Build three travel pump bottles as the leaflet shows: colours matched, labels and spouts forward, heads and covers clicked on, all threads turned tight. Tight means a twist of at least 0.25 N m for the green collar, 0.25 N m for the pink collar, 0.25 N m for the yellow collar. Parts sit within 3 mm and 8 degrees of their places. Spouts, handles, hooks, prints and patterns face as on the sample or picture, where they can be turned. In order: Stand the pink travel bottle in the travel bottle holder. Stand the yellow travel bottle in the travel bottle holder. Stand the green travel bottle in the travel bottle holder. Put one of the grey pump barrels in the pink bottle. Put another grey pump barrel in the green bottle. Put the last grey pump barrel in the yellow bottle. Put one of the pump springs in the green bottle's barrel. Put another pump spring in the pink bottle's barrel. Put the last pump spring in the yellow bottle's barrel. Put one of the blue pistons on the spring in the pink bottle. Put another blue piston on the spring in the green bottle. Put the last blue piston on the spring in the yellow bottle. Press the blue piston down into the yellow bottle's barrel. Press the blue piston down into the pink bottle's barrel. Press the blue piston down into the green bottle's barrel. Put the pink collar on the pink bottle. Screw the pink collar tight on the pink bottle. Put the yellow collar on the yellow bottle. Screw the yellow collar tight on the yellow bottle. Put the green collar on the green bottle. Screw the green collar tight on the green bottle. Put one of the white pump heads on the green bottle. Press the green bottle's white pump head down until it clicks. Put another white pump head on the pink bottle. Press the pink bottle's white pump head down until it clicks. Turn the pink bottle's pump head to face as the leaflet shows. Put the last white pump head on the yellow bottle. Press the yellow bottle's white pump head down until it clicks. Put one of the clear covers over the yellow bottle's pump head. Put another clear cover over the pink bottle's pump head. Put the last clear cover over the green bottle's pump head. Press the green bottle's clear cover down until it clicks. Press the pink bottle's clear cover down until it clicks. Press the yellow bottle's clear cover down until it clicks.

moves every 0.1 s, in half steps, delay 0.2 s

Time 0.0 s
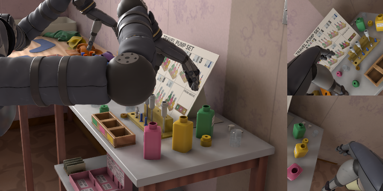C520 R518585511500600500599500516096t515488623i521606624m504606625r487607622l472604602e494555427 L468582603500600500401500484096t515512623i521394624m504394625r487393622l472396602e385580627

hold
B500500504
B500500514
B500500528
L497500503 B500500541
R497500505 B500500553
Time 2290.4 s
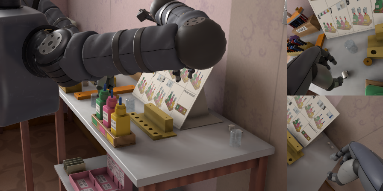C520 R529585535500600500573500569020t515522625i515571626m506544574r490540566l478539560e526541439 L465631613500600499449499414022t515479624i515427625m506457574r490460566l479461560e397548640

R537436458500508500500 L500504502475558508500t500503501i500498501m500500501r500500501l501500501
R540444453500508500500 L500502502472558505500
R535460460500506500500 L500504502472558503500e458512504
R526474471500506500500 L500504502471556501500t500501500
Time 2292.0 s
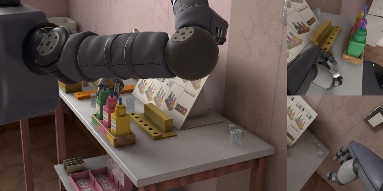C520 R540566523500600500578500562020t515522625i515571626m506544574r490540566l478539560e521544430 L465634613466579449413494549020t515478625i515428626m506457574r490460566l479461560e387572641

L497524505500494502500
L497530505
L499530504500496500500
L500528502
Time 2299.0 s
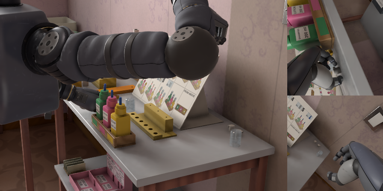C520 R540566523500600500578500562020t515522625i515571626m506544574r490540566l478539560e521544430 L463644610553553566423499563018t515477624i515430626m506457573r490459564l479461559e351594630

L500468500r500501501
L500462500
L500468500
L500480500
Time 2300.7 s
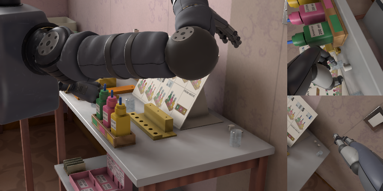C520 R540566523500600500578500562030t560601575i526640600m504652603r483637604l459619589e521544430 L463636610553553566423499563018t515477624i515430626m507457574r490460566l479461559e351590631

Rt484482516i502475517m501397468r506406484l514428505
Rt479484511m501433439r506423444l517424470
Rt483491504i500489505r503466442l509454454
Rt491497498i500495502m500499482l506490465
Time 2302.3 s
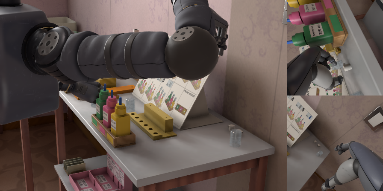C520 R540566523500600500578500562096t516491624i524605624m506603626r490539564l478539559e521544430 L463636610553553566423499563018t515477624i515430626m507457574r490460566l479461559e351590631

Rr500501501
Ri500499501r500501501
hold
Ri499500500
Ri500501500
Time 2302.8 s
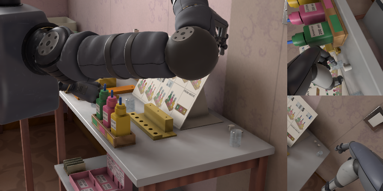C520 R540566523500600500578500562096t515488623i524605624m506606625r490540566l478539559e521544430 L463636610553553566423499563018t515477624i515430626m507457574r490460566l479461559e351590631

hold
Rt500502501i500498501m500499500
R507506513500498500500t500513501i500488501m500491500 L500488500
R520514530500494500500t500515501i500488501m500488500 L500472500
R534530551500490498500i500489500m500488500 L498456500
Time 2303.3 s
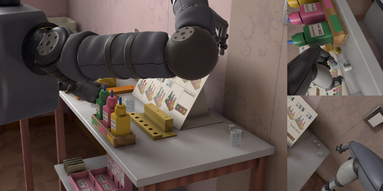C520 R540566523500600500578500562096t515489623i524604625m506605625r490540566l478539559e521544430 L463636610553553566423499563018t515477624i515430626m507457574r490460566l479461559e351590631

R544548567501488498500i500490500m500488500 L496446501498500500500
R550560574502486500500i500489500m500488500 L482434502484500504500
R550566576502486500500t500502498i500490500m500488500 L460422504465502509500
R543560565502488500500t500510500i500489500m500488500e523490552 L450430504457504511500e435398496
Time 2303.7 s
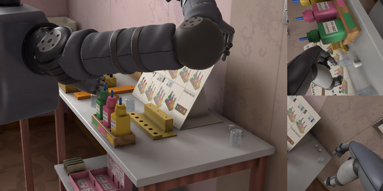C520 R548574535501600500573500568068t515505625i524587626m506588625r490540566l478539559e525541437 L463625610553554565423499563018t515477624i515430626m507457574r490460566l479461559e351586633

R532550552502490500500t500512500i500488500m500488500e517492541 L451448504459504510500e438416485
R527540543503492497500t500511500i500494500m500490500 L455464503463502509500e445440477
R526540539501492498500t500510500i500494500m500495500 L460470504463502509500
R526540537502492500500t500506500i500498500m500499500 L460474506464502511500
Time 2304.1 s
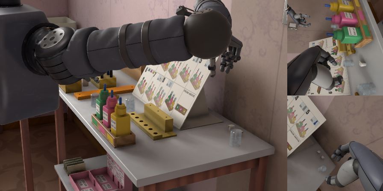C520 R557586548500600501567499574043t515514625i524572626m506573625r490540566l478539559e530538448 L452613611550574546424512564018t515477624i515430626m507457574r490460566l479461559e339568632

R524542537502494500500t500503499i500495499m500497499r500500499 L460478506466502511500
R523542535501494498500t500502500i500499500m500499500r500500501 L460480504465502509500
R524544537501494498500t500502500i500498500m500499500r500500501 L457480502461502510500
R527554541502492500500t500506499i500497499m500498499r500500499l501501499 L451480504456502513500
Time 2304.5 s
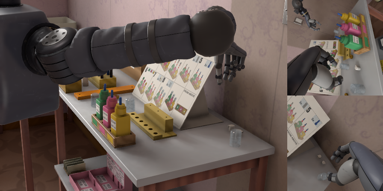C520 R562595556501600501563498578031t516522624i524568625m506568625r490540565l478539559e533539456 L443608611544586524423522560018t515477624i515430626m507457574r490460566l479461559e328560626

R530562546500492500500t499500500i500500499m501500500r500500499l501500500 L448480505452502514500
R533574547500492500500t499501500i500502500r500499500 L451484504456502513500
R533584549501490498500m500501501r500500501l500500501e512530563 L460490504464502511500
R530596544501492498500t500501500e510538564 L476496502475502506500
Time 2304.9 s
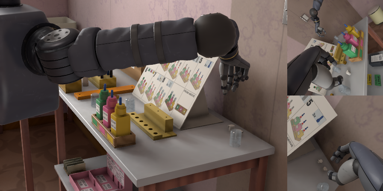C520 R568607566501600501558498582027t515525624i524567625m506568625r490540565l479539559e536543466 L432604611537593495421534552018t515477624i515430626m507457574r490460566l479461559e321557619

R526600539502494500500e506546558 L490498501
R519590526502494500500
R509570512
R503542503
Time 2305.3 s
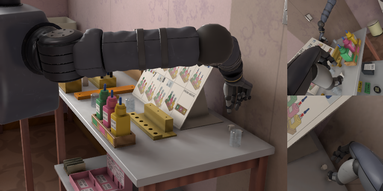C520 R574628575501600502553498585028t515525624i524568625m506568626r490540566l479539560e538551480 L428603611533592481420538547018t515477624i515430626m507457574r490460566l479461559e318556617

hold
hold
hold
hold
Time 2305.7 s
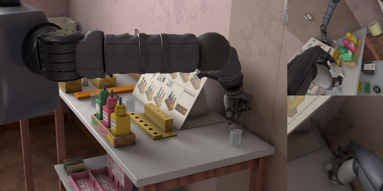C520 R575635576501600502552497585028t515525624i524568625m506568626r490540566l479539560e538557484 L428603611533593481420538547018t515477624i515430626m507457574r490460566l479461559e318556617

hold
Lt501499500i500498500
Lt520490500i500486500m499500509r500500502
Lt543471490i501461494m498483538r499497524l500500510
Lt548452474i506441481m496436549r496464552l495487535
Lt528442459i508449476m498402522r493411538l486449542
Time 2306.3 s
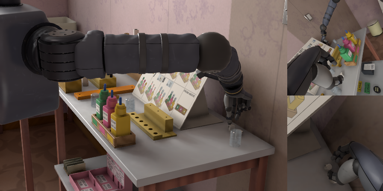C520 R575635576502600502552497585028t515525624i524568625m506568626r490540566l479539560e538556484 L428603611533593481420538547017t529471625i515420626m506457581r490460568l479461560e318556617

Lt495445458i509471480m500412487r494406507l480421515
Lt489468474i506487488r497437479l486434490
Lt493489491i504496497m501490492r500486491l495477490
Lt497501503i502503504m500514510l500495496
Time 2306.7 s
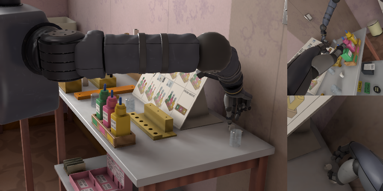C520 R575635576502600503552497585028t515525624i524568625m506568626r490540566l479539560e538556484 L428603611533593481420538547032t569410583i523363603m503363616r483380616l464411605e318556617

Lt494508511i502515513m500563521r502533517l502512508
Lt486515516i502520516m501600489r505582503l509550510
Lt478520515i502523515m501585447r506592460l517576482
Lt480513509i501516509r505559441l514559457
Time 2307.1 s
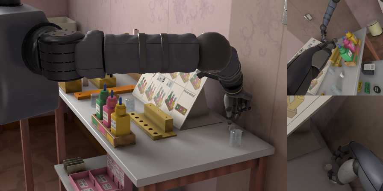C520 R575635576502600503552497585028t515525624i524568625m506568626r490540566l479539560e538556484 L428603611533593481420538547015t558401580i527365606m504376621r484373612l460387594e318556617

Lt488508504i500510505l511522455
Lt496502499
Lt499502500m500499494r500499494
R500506500 Lt500502500i500501500r500498496l500500498
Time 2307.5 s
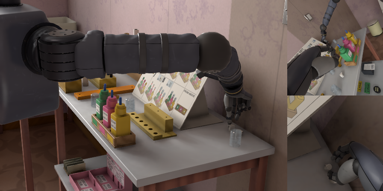C520 R575635576502600503552497585028t515525624i524568625m506568626r490540566l479539560e538556484 L428603611533593481420538547000t533420595i529389621m505461569r490464564l478463559e318556617

R502518501
R504530501
R502534501
R500532500
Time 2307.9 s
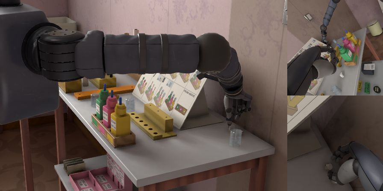C520 R575637576502600503552497585028t515525624i524568625m506568626r490540566l479539560e538557484 L428603611533593481420538547000t533421594i529390621m505459564r490462559l478462555e318556617

R500518500
hold
R500498500
hold
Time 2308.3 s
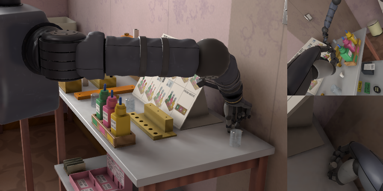C520 R575643576501600502552497585028t515525624i524568625m506568626r490540566l479539560e538561486 L428603611533593481420538547000t533422595i529390621m505459564r490462559l478463555e318556617

hold
Rt500501500i500499500m500498500
Rt500504500i500496500m500494500
Rt500504500
Rt500504500i500495500m500494499
Rt500504500i500495500m500494499
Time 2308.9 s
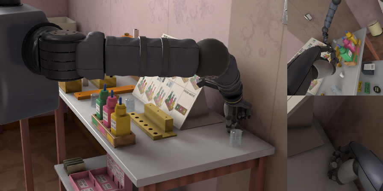C520 R575643576502600503552497585025t515526624i524567625m506566626r490540566l479539560e538561486 L428603611533593481420538547000t533422595i529390621m505459564r490462559l478463555e318556617

Ri500495500m500495500
Rt500504500i500495500m500496500
Rt500499500i500495500m500501500
Ri500497500
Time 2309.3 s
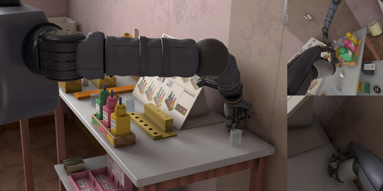C520 R575643576502600503552497585014t515531624i524561625m506559625r490540566l479539560e538561486 L428603611533593481420538547000t533422595i529390621m505459564r490462559l478463555e318556617

Rt500505499i499499499m500497499r500500499l500500499
Rt501510498i499499499m500495499r500500497l500500497
Rt501507498i500500499m500497499
Rt501505499i500498499r500500497l501500497
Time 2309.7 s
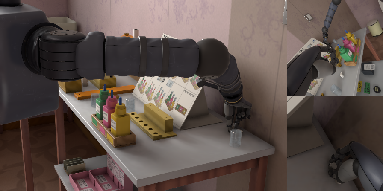C520 R575643576502600503552497585013t515530624i524558626m506559625r490540566l479539559e538561486 L428603611533593481420538547000t533422595i529390621m505459564r490462559l478463555e318556617

R495492495t500505499i499497499m500497499r500500497
R487482491l500501498
R468468479500502500500r500501498
R444458467498504500500t500506498i500497499r500501498l500501498
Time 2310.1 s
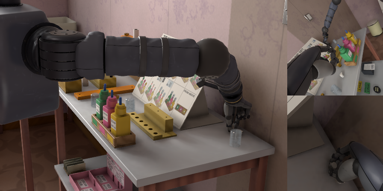C520 R575642576502600502552497585011t515532624i524559625m506558625r490540562l479539556e538560485 L428603611533593481420538547000t533422595i529390621m505459564r490462559l478463555e318556617

R425450465497504503500t500507498m500496498
R416448468495504503500t500508498i500496499r500501498l500501498
R410448477495502503500i499496499r499501498e495466464
R407450484493500504500r499501498l500501498e495466481 L500500500
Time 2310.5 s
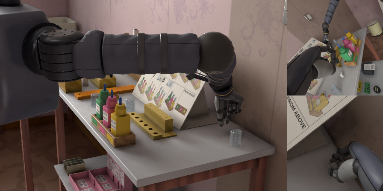C520 R564634570501600501554498584011t515532624i524559625m507558625r490541560l479541554e538554476 L428603611533593481420538547000t533422595i529390621m505459564r490462559l478463555e318556617

R405454491491500504500r500501498
R404454497491500506500t501509498m499496498r500501498
R402456504491500506500
R403458508489498507500
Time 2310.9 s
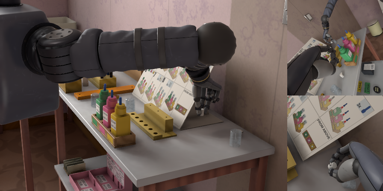C520 R545623566499600497555503583011t515532624i524558625m507557625r490542557l478542551e537548470 L428603611533593481420538547000t533422595i529390621m505459564r490462559l478463555e318556617

R402460512489498507500
R402460519489498507500e493460555
R403462522489496507500e489458565
R403464524487496507500e487462569
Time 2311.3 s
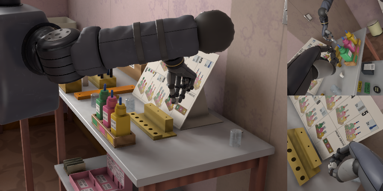C520 R523614567495599491554511583010t515532624i524559625m506557625r490543556l478542551e537542476 L428603611533593481420538547000t533422595i529390621m505459564r490462559l478463555e318556617

R404466528487496507500e482466575
R405468532489496507500e477470580
R405470534490496509500e471472582
R406472538490496509500e467474583
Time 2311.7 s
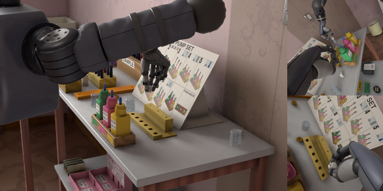C520 R502606572491598482551520583010t515532624i524559625m506557625r490543556l478542551e534533491 L428603611533593481420538547000t533422595i529390621m505459564r490462559l478463555e318557617

R407474540490496509500e461480584
R408478544489496507500e456486585
R424486542491496506500e458492572
R443496535495498505500
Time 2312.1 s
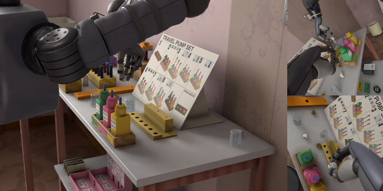C520 R482600579486596474548529583010t515532624i524559625m506557625r490543556l478542551e526528509 L428603611533593481420538547000t533422595i529390621m505459564r490462559l478463555e318556617

R469500522
R489500507
R500500500t500508498
hold
